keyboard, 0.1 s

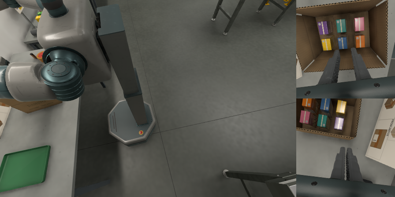R -1032 573 572, 10 97 -23, -93 1 -36, 5. L -854 582 463, -5 100 1, 93 5 38, 29. Base. Camera 840, -5 88 48, 100 5 0

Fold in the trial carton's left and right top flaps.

R> a2 f1 s18 i1 q2 x5 L> d19 f1 w13 i1 q3 j3 x14
